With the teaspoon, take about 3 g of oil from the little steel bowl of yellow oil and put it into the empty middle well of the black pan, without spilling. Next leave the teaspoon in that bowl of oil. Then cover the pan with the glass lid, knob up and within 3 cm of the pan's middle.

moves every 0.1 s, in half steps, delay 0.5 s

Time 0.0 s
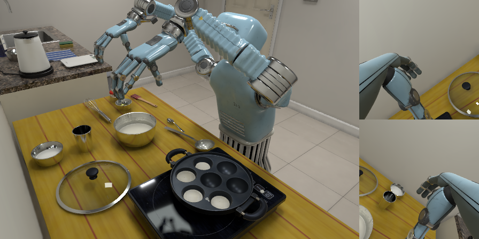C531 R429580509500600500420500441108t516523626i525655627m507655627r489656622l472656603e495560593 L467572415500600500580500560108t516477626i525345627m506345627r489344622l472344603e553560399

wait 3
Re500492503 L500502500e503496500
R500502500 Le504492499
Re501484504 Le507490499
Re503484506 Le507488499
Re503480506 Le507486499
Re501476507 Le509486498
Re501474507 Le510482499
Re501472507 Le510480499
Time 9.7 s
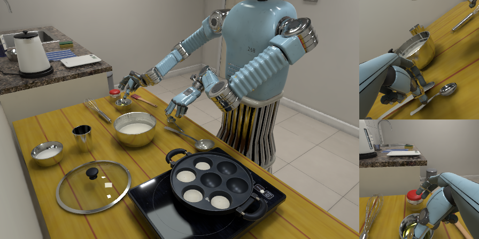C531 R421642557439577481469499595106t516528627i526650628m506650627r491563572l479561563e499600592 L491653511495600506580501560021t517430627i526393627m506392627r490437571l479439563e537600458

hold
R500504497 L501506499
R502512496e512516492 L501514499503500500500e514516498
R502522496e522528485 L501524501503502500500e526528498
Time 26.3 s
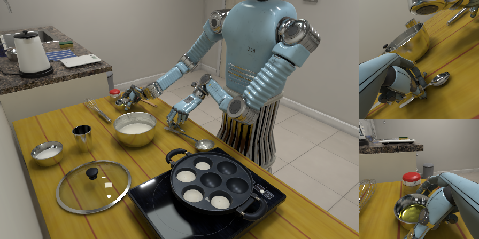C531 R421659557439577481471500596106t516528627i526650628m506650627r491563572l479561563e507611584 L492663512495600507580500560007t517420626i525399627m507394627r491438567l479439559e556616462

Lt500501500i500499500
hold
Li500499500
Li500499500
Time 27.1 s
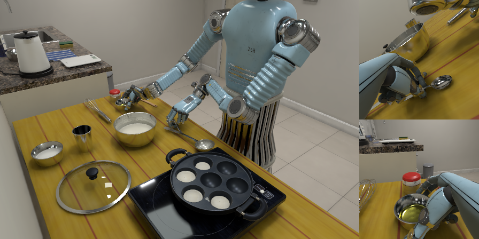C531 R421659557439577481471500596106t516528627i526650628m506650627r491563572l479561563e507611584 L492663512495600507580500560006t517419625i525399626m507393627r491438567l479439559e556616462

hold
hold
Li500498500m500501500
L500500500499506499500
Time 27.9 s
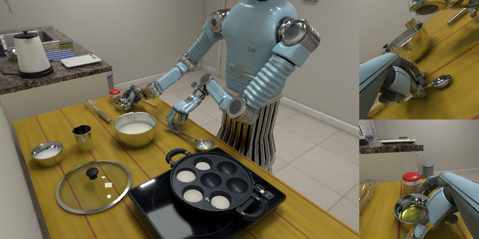C531 R421659557439577481471500596106t516528627i526650628m506650627r491563572l479561563e507611584 L492663512495600507581500559008t517419625i525394626m507394627r491438567l479439559e556616462

hold
Lm500499500
hold
hold
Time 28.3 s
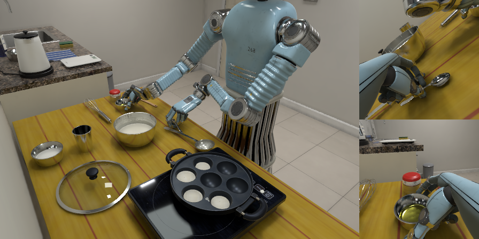C531 R421659557439577481471500596106t516528627i526650628m506650627r491563572l479561563e507611584 L492663512498600505589500547009t517419625i525393626m507394627r491438567l479439559e557617458

hold
L497500500
L496500498
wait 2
L500498500
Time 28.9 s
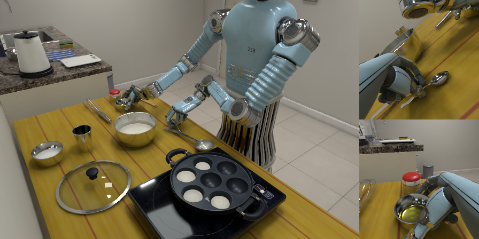C531 R421659557439577481471500596106t516528627i526650628m506650627r491563572l479561563e507611584 L492663512498600504589500545009t517419625i525393626m507393627r491438567l479439559e556616457

hold
hold
hold
Lt500499500i500502500m500502500
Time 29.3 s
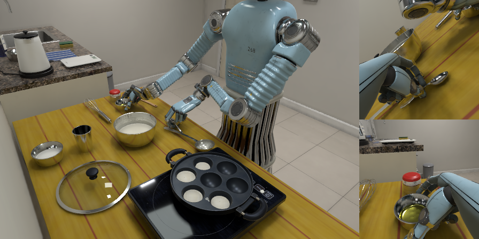C531 R421659557439577481471500596106t516528627i526650628m506650627r491563572l479561563e507611584 L491663512498600504589500545009t517419625i525393626m507393627r491438567l479439559e556616457

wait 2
Lt500499500i500502500m500502500
hold
Li500502499m500502499
Lt500497499i500502499m500502499
hold
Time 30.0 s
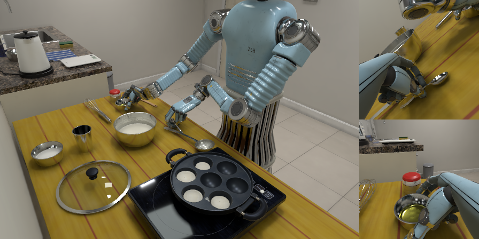C531 R421659557439577481471500596106t516528627i526650628m506650627r491563572l479561563e507611584 L491662512498600504589500545006t518418625i526395626m507395627r491438567l479439559e556616457

Li500502499m500502499
Lt501497499
hold
hold
L501502499t500499499i500501500
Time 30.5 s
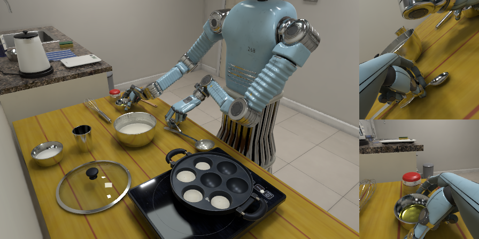C531 R421659557439577481471500596106t516528627i526650628m506650627r491563572l479561563e507611584 L491662512498600504589500545003t517416625i526397626m507397627r491438567l479439559e556616457

hold
L500504500
L500504500
hold
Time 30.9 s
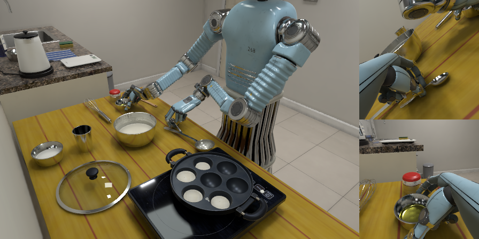C531 R421659557439577481471500596106t516528627i526650628m506650627r491563572l479561563e507611584 L491662512498600504589500545002t518416625i526398625m507397626r491438567l479439559e556616457

hold
R501500501t500504502i500489500m500488500 L501504499
R500500503t500509502
R500500503t500509500i500489500m500488500
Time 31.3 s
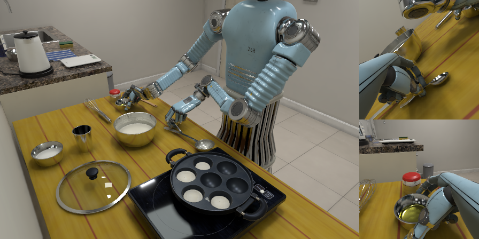C531 R421659557439577481471500596106t516528627i526650628m506650627r491563572l479561563e507611584 L491663512498600504589500545002t518416624i526397625m507398626r491438567l479439559e556616457

R500502503t500512500i500489500m500488500
Rt500508499i500489500m500495500 L500500500
Ri500496500m500495500 L500498500
R500498500t500498500i499497500m500499500 L500492500
Rt500501503i499491501m500494500r499500497l501500498 L501486499
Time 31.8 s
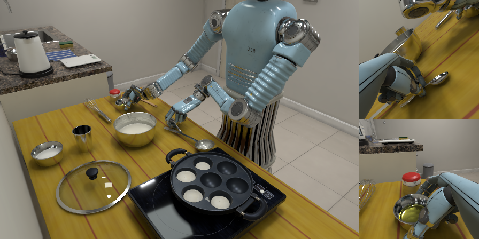C531 R421659557439577481471500596087t516535628i526639628m506638627r491563572l479561563e507611585 L491663512498600504589500545002t518416624i526397625m507398626r491438567l479439559e556616457

Rt500506503i499488501m500491500r500499496l501500496 L501480499
Rt501509502 L500476500
Ri499493500m500495499r500500496l501500496 L500476500
Rt501508499r499500496l501500497 L500484500
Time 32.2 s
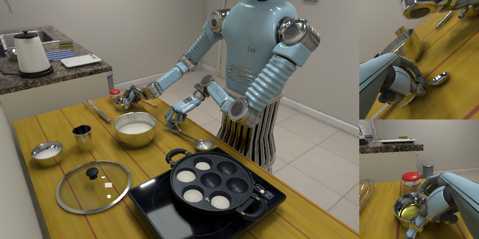C531 R421659557439577481471500596084t516536627i526639627m506635627r491563572l479561563e507611585 L491662512498600504589500545002t518416624i526398625m507398626r491438567l479439559e556616457

Ri499492501r499500496l501500497
Rt500508499r500500496l500500497
hold
Rt500510501r500500496l500500497
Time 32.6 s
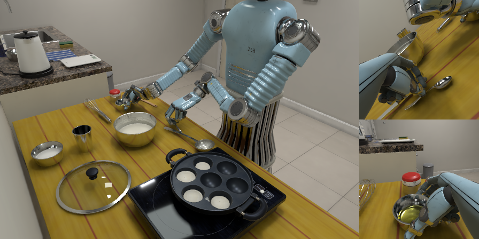C531 R421659557439577481471500596076t516538630i526633628m506629627r491562568l480561558e507611585 L491657512498600504589500545000t518415624i526398625m507398626r491438567l479439559e555616456

Lt499504501i500498502m500498501r500500503l500500502
Rr499501497l500501497 L501502499500502503500t498511502i500497502
L502508496501504507500m500498501l501500502
L500512494501506510500r500499502l501500502
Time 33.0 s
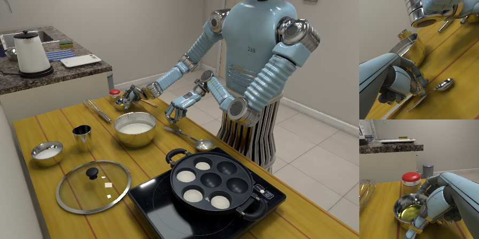C531 R421659557439577481471500596083t516535627i526636628m506632627r491562562l479561554e507611585 L491657512498600504589500545000t518415624i526398625m507398626r491438567l479439559e555615456

Ri500490500r499502499 L502514493501508510500t500503501
L502508496501506507500
Lr499500501
Rr500502499 L500500500
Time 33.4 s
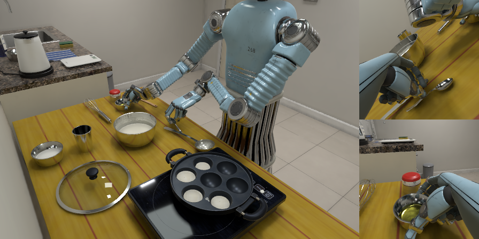C531 R421659557439577481471500596083t516534627i526636628m506632627r491562559l478562551e507611585 L491658511494600505590503543012t516424626i526396627m507396627r491438570l479439561e556616455

hold
hold
L500502500
L499506499
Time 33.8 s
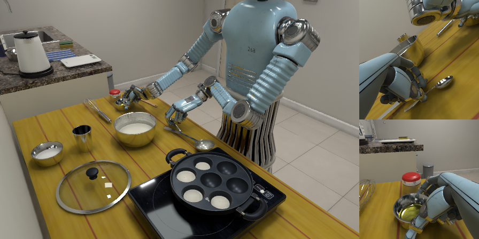C531 R421659557439577481471500596083t516535627i526636627m506632627r490563558l478562551e507611585 L491659511491599505591507540014t516426627i526396627m507396627r491437571l479439562e557616452

L499510499
L501514499
L500512500
L500508500
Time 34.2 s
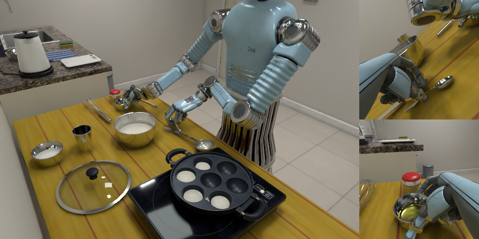C531 R421659557439577481471500596083t516535627i526636627m506632627r490565558l478562551e507611585 L491660511491599505591506540014t516426627i526396627m507396627r490437571l479439562e557616452

hold
hold
L500502500502500496500
L499500499503500492500
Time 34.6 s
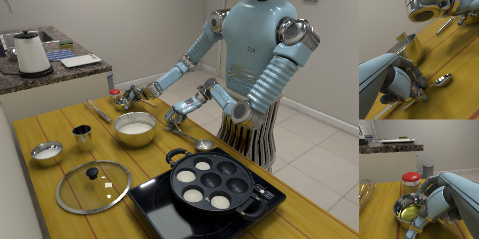C531 R421659557439577481471500596083t516535627i526636627m506632627r490565558l478562551e507611585 L490662510491599505591507540014t516426627i526396627m507396627r490437571l479439562e558616452

L499500499503500494500
hold
hold
Rt501511502
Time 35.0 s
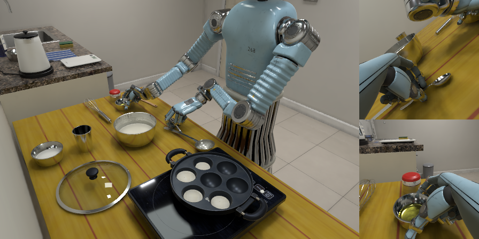C531 R421659557439577481471500596083t516535627i526636627m506632627r490565558l478562551e507611585 L490663511492599506591505540013t516426626i526396627m507396627r490437571l479439562e558616452

hold
L503498500
L504498502
hold
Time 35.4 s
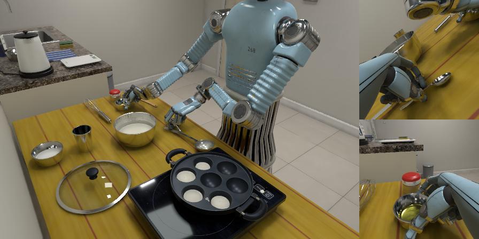C531 R421659557439577481471500596083t516535627i526636627m506632627r490565558l478562551e507611585 L490663510494600507592502540013t516426626i526396627m507396627r490437571l479439562e558616452

hold
hold
Lt500494499i500505500m500504500
hold
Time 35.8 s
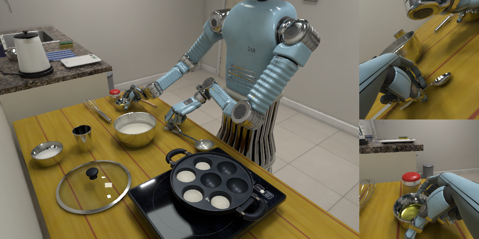C531 R421659557439577481471500596082t516536628i526637627m506632627r490565558l478562551e507611585 L491663511494600507592502540013t516426626i526396627m507396627r490437571l479439562e558616452

Li500505500m500504500
Lt500499500i500505500m500504500
Lt500509501i499500500m500504500
Lt500508502i499500500m500499500
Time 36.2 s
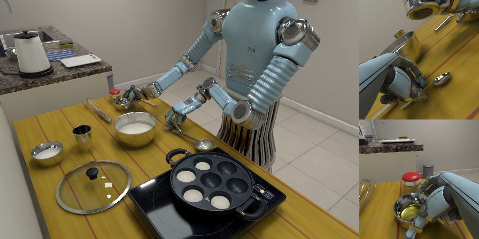C531 R421659557439577481471500596082t516536628i526637627m506632627r490565558l478562551e507611585 L491663511494600507592502540009t516423626i526398627m507398627r490437571l479439562e558616452

Lt500505501i499500500m500498500r500500498l501500499
Lt500498499i500504500m500502500r500500497l501500497
Lm500503500r500500497
Lt500492499i501504500m500504500r500500502l501500502
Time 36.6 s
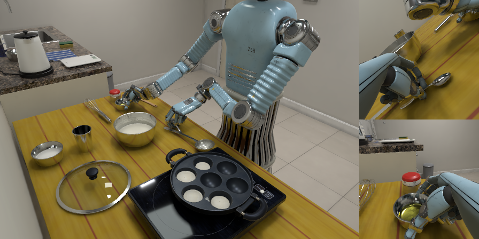C531 R421659557439577481471500596082t516536628i526637627m506632627r490565558l478562551e507611585 L491663511494600507592502540005t516423626i526402627m507402627r490437571l479439562e558616452

Lm500503500
Lt500499500i500499500m500500501r500499502l501500502
Lt500500499i499500500m500500499r500499498l501500498
Lr500500497l501500497
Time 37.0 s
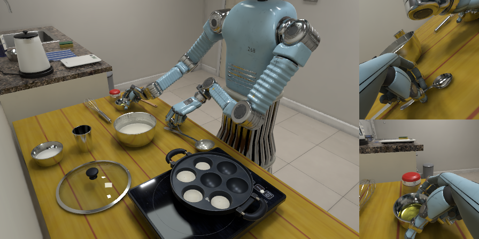C531 R421659557439577481471500596082t516536628i526637627m506632627r490565558l478562551e507611585 L491663511494600507592502540005t516426626i525404627m507403627r491437569l479439560e558616452

Lt500497499i500502499m500502499r500500496l500500497
hold
Li500502500
Ri498489500m501492499 Lm500502500l501500499
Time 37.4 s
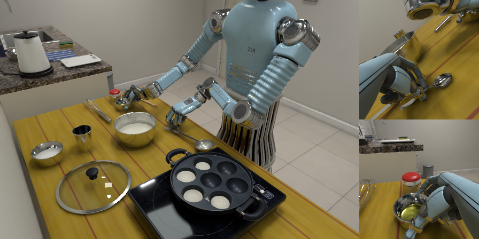C531 R421659557439577481471500596082t516536628i526637627m506632627r490565558l478562551e507611585 L491662511494600507592502540004t516425627i525404628m507404627r491437570l480439562e558616452

hold
Lt501497499
hold
Lt500499500i500501500m500501500
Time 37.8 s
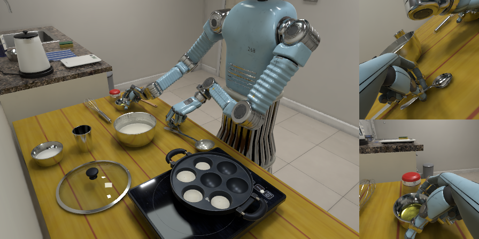C531 R421659557439577481471500596082t516536628i526637627m506632627r490565558l478562551e507611585 L491663511494600507592502540003t516424626i526405627m507404627r491437567l479439559e558616452

Lt499500500i500501500m500501500l500500501
Lt500502499i500498500m500498500l500500501
Lt500501499l501500500
Lt500501499l500500499
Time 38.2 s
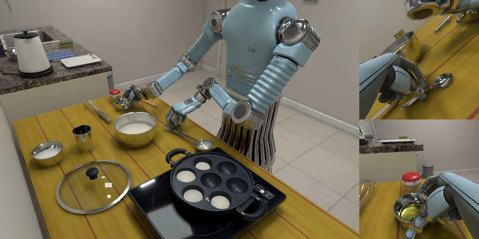C531 R421659557439577481471500596082t516536628i526637627m507632627r490565558l478562551e507611585 L491662511494600507592502540002t516424626i526405628m507405627r491437567l479439559e558616452

Li500497500m500497500l501500500
Lt500500502i500493500m500493500r500500502l501500502
Lt501497500m500494500r500500503l501500502
Lt500501501l500500502
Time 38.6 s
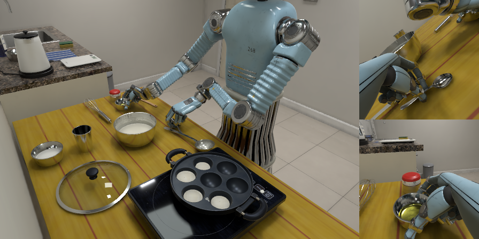C531 R421659557439577481471500596082t516536628i526637627m507632627r490565558l478562551e507611585 L491663511494600507592502540006t516426626i526404628m507403627r491437567l479439559e558616452

Lr499500502l501500502
Lt499504501
Lt500500499l501500501
Lr500500501
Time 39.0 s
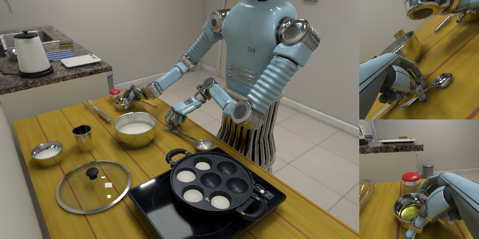C531 R421659557439577481471500596082t516536628i526637627m507632627r490565558l478562551e507611585 L491663511494600507592502540011t516425627i526397628m507397627r491437570l479439561e558616452

Lt500499499
hold
hold
Lt500498501i500504500m500504500
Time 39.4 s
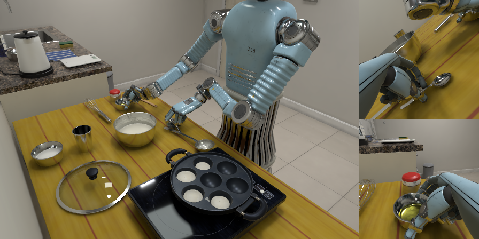C531 R421659557439577481471500596082t516536628i526637627m507632627r490565558l478562551e507611585 L491663511494600507592502540014t516427627i526397628m507396627r490437571l479439562e558616452

L499500499t500495500i500506499m500505500
Lm500505500
L499500499t500501500i500506500m500505500
Lt500507501i500501500m500502500
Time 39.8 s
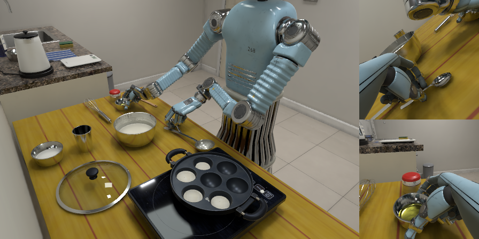C531 R421659557439577481471500596082t516536628i526637627m507632627r490565558l478562551e507611585 L491663511494600507592502540013t516426626i526397628m507396627r491437572l479439563e558616452

L499500499t500505501m499500500r500500499l501500499
L499500499t500503501r500500497l501500498
Lt500497499i500504500m500504500l501500497
L499500499r500500497l501500497
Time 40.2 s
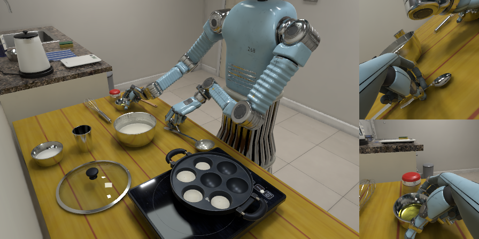C531 R421659557439577481471500596082t516536628i526637627m507632627r490565558l478562551e507611585 L490663511494600507592502540004t516423627i526402627m507402627r491437572l479439563e558616452

hold
Lt500497499i499502500m500502500r499499498
hold
Lm500502499
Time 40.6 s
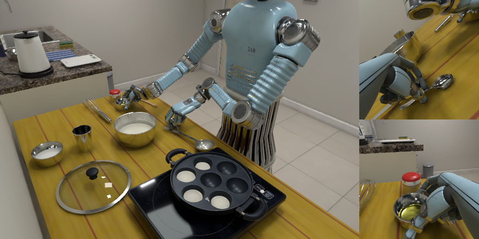C531 R421659557439577481471500596082t516536628i526637627m507632627r490565558l478562551e507611585 L490663510494600507592502540008t516428628i526404627m506403627r491437569l479439561e558616452

L500498500r500500499
L500494500
L501490499
L501486499
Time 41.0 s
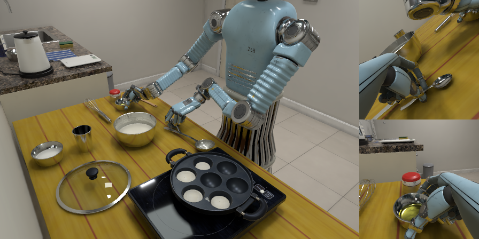C531 R421659557439577481471500596082t516536628i526637627m507632627r490565558l478562551e507611585 L490663510494600507592502540003t516426627i525406628m507406628r490437567l479439559e558616452

L500480500
L501476501
L501474501
L500478500
